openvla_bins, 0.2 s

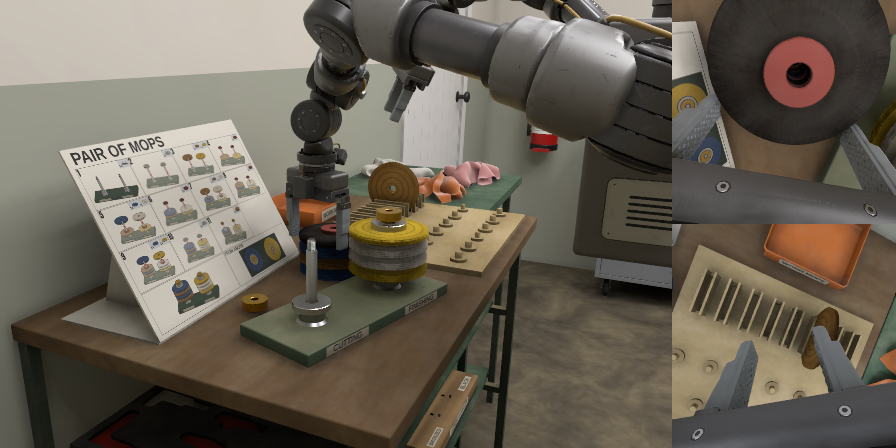R 123 -244 1308, -37 82 43, -13 -50 85, 50. L -34 21 1093, 0 96 28, 74 19 -64, 108. Camera 405, 0 -96 -28

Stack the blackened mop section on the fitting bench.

129 129 129 128 130 129 117 128 128 128 128 128 128 255
